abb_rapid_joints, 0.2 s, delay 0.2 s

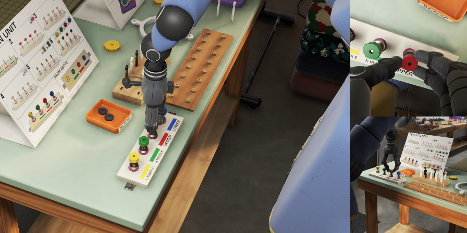R joints 134 5 -122 119 -45 27 -96, 566 111 931, -1 0 -100, 48 -87 -1, 17, tips 0 -21 176, 15 19 177, -15 18 178. Torso joints 543. Base. Camera -86 1071 2071, 37 -62 -69, -82 -56 6
MoveAbsJ [134.4,4.9,-121.7,119.3,-45.5,26.7,-96.5], vmax, fine, tool0;
g_MoveTo 17.4;
Set_thumb [0.0,-21.4,176.5];
Set_index [15.2,18.7,177.3];
Set_middle [-15.2,18.1,177.5];
Set_torso [543.5];
Set_base [0.0,0.0,0.0];

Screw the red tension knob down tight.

MoveAbsJ [131.2,6.5,-117.7,118.7,-51.4,26.1,-50.9], vmax, fine, tool0;
g_MoveTo 2.4;
Set_thumb [0.0,-11.7,172.9];
Set_index [15.2,13.4,175.6];
Set_middle [-15.2,11.7,175.3];
Set_torso [542.1];
